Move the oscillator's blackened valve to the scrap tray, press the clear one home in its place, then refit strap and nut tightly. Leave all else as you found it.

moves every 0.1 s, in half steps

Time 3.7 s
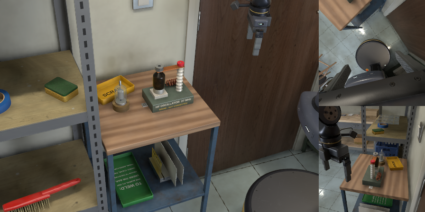C538 R591679572500600500500500600110e668594548

hold
B504498500
B513494500
B525489500
B537483500
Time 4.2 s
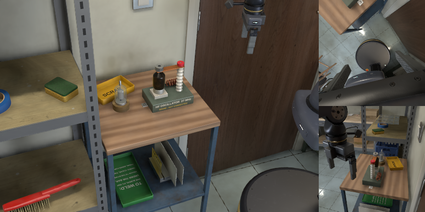C538 R584679575500600501500499600110e663594551

B546479500
B553476500
B555475500
B556474500
B552476500
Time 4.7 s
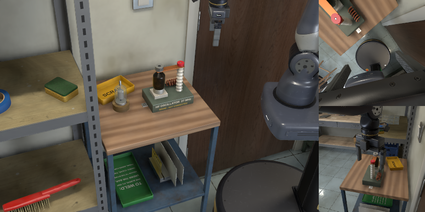C538 R554679588500600500500500600110e635594564

B545479500
B537483500
B527487500
B514493500
hold
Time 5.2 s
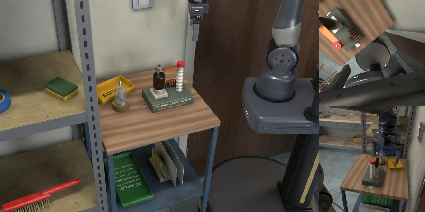C538 R539679596500600500500500600110e617594572

hold
hold
hold
hold
hold
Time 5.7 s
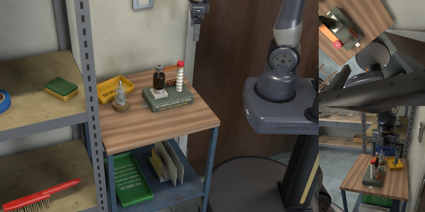C538 R540679595500600500500500600110e617594572

R499500496500518500460
R497500488498538500460
R497502480498562500460
R496502476500582500460
R495502474500592500460
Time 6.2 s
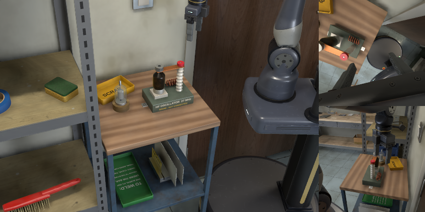C538 R538680591500600500550500587077e617594572

R495502472500596500461
R495502472500600500500
R495502472498602500500
R495504472498602500500
R494502470500602498500
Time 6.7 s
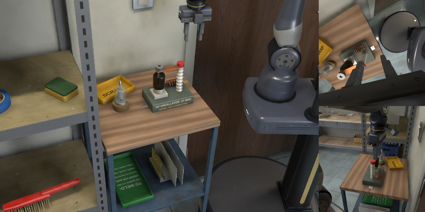C538 R537681583500600500599500512042e617594571

R494502470500600498500
R493502473500600500500
R495504472500600500500
R495502472500600500500
R495502474498596500500
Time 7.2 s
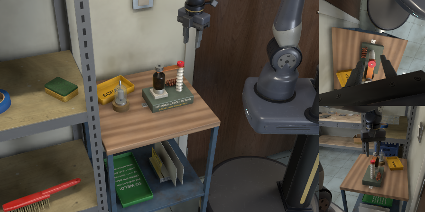C538 R535681575500600500569500428042e615594571

R495502474498588500500
R497502480500568500500
R497500488500546500500
R499500496500526500500
hold
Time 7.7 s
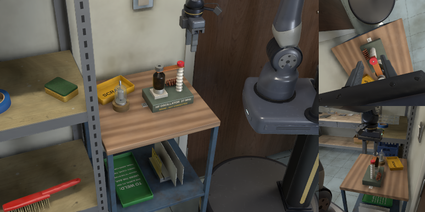C538 R534682571500600500529500404042e615594571

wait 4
R502498501
hold
hold
hold
R489514499500502500500
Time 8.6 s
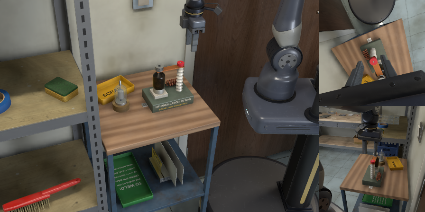C538 R535682571500600500529500404042e615594571

R479532497500504500500
R466548496500506500500
R464554495500508500500
R472546495
R485536498500504500500
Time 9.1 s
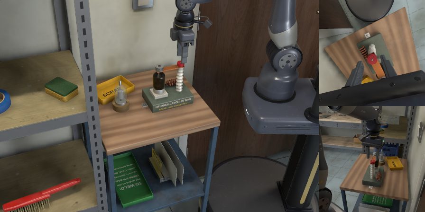C538 R526694570500600500525500403042e603596571

R494530500
R498526500
R502514501
hold
hold
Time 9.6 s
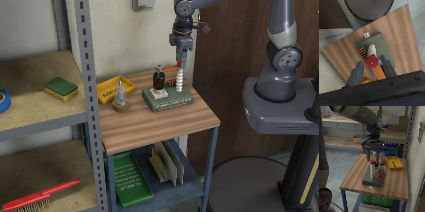C538 R526699570500600500524500403042e599597571

R500498500500500500460
R500498500500500500460
R500500502500500500460
R500500502500500500467
hold
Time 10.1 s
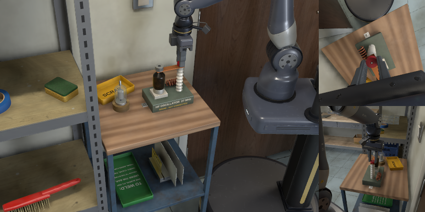C538 R526699570500600500524500403025e599597571

hold
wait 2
R500500502500454500500
R500500502499408502500
R502498501499390502500
R502498501500388500500
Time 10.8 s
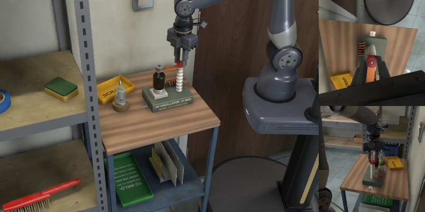C538 R526699570500600500578500437025e600597571

R502498501500388500500
R502498501500390502500
R502498501500390502500
R502498501500388502500
R502498501500388502500
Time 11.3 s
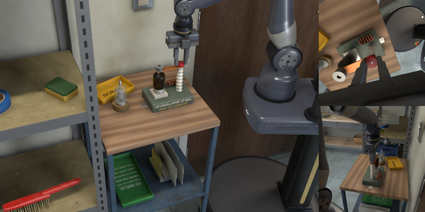C538 R526699570500600500594500535025e599597571

R502498501499390502500
R502496501499390502500
R500496502499388502500
R500496502499388502500
R500496502498388500500
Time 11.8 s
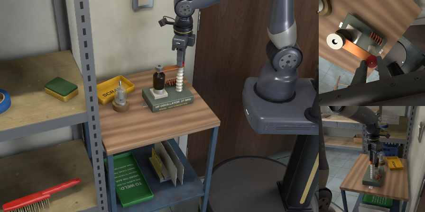C538 R526698570500600501518499598025e599597571

R500496502498388500500
R500496502498388500500
R500496502498390500500
R500496502498392500500
R500496502498388500500
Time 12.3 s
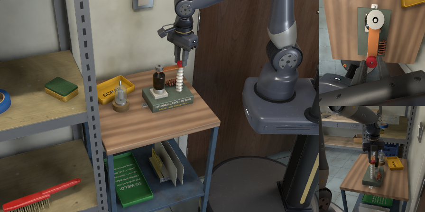C538 R526698570500600501424499565025e600597570

R500496502498390500500
R500494502498390500500
R500494502498388500500
R500494502500390500500
R500494502500390500500
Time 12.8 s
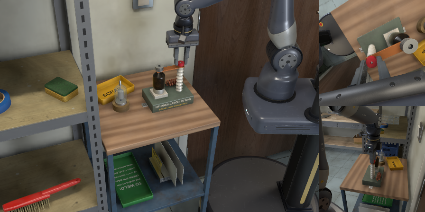C538 R526698570500600500405500468025e600597571

R500494500500390500500
R500494500500388500500
R500494500500390500500
R500494500500396500500
R500494500500436500500
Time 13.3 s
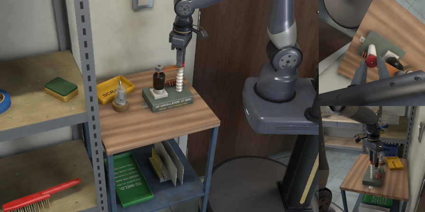C538 R526698570500600500473500404025e599597571

R500494502500476500500
hold
hold
R500494500500504500510
R500494500500512500500
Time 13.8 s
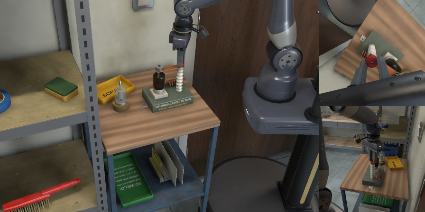C538 R526698570500600500476500403030e599597571

R500494502500548500500
R502500501500588500500
R502502501500606500500
R502502500500610500500
R502500501500610500500
